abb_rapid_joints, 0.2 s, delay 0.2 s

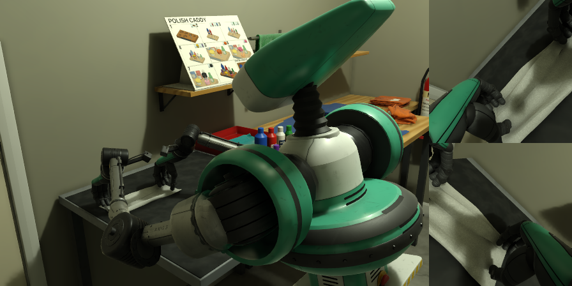R joints 70 21 -45 75 31 -74 28, 703 -116 820, 3 -1 -100, 99 12 3, 38, tips 15 21 124, 21 74 125, 4 74 125, -13 71 122, -27 73 110. L joints 71 15 -42 68 33 -70 18, 717 86 820, 3 0 -100, -97 24 -3, 31, tips 15 -25 124, 21 -69 125, 4 -73 125, -12 -70 122, -28 -72 109. Torso joints 161. Base. Camera -290 663 1365, 66 -68 -30, -73 -69 -3
T_ROB_R: MoveAbsJ [69.6,20.7,-44.6,74.9,31.3,-73.5,27.6], vmax, fine, tool0;
T_ROB_R: g_MoveTo 38.1;
T_ROB_R: Set_thumb [14.9,20.8,123.8];
T_ROB_R: Set_index [20.9,73.7,124.9];
T_ROB_R: Set_middle [4.1,74.1,124.8];
T_ROB_R: Set_ring [-12.8,70.8,121.6];
T_ROB_R: Set_little [-27.3,72.9,109.5];
T_ROB_L: MoveAbsJ [71.2,15.0,-42.4,67.8,32.6,-70.4,18.0], vmax, fine, tool0;
T_ROB_L: g_MoveTo 31.4;
T_ROB_L: Set_thumb [15.4,-24.9,124.0];
T_ROB_L: Set_index [20.6,-69.3,125.4];
T_ROB_L: Set_middle [3.7,-73.2,125.4];
T_ROB_L: Set_ring [-12.4,-70.0,121.8];
T_ROB_L: Set_little [-27.9,-72.0,109.4];
Set_torso [161.4];
Set_base [0.0,0.0,0.0];

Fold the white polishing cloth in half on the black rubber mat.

T_ROB_R: MoveAbsJ [70.3,20.0,-44.7,73.0,31.3,-72.8,27.0], vmax, fine, tool0;
T_ROB_R: g_MoveTo 60.3;
T_ROB_R: Set_thumb [14.2,6.6,123.8];
T_ROB_R: Set_index [21.0,83.9,124.9];
T_ROB_R: Set_middle [4.1,84.3,124.8];
T_ROB_R: Set_ring [-12.8,79.0,121.6];
T_ROB_R: Set_little [-27.6,81.1,109.5];
T_ROB_L: MoveAbsJ [71.9,14.3,-42.4,65.8,32.7,-69.7,17.3], vmax, fine, tool0;
T_ROB_L: g_MoveTo 45.9;
T_ROB_L: Set_thumb [14.7,-14.1,124.1];
T_ROB_L: Set_index [20.6,-75.5,125.4];
T_ROB_L: Set_middle [4.5,-76.5,125.4];
T_ROB_L: Set_ring [-12.4,-76.2,121.8];
T_ROB_L: Set_little [-27.9,-78.1,109.4];
